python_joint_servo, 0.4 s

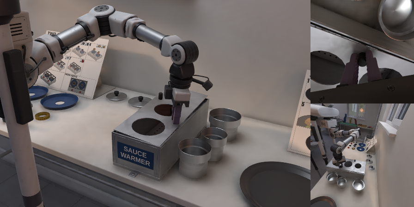R joints 6 108 96 105 75 86 -53, 508 -399 1001, 4 9 -100, -82 -56 -8, 15. Torso joints 687. Base. Camera -304 -757 1445, 81 43 -41, 48 -88 2
arm.servo_j([0.101, 1.881, 1.668, 1.827, 1.301, 1.500, -0.923])
arm.gripper.move(0.015)
torso.move(0.687)
base.move(0.000, 0.000, 0.000)

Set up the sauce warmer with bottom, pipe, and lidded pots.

arm.servo_j([0.083, 1.878, 1.658, 1.856, 1.318, 1.469, -0.938])
arm.gripper.move(0.000)
